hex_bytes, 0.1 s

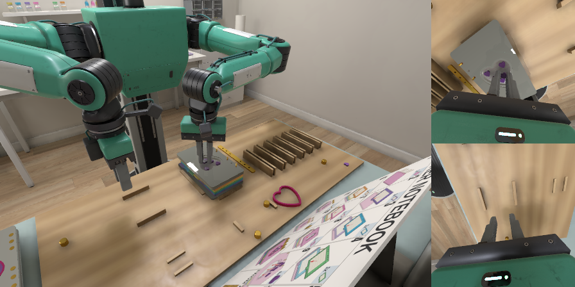R -199 332 367, 1 100 -1, 60 -1 -80, 27. L -31 383 507, 0 100 0, -100 0 9, 12. Base. Camera 449, 0 55 84, 100 0 0

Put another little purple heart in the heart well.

800800800800800800C0D8007FF8007F47F9800CC0800800800
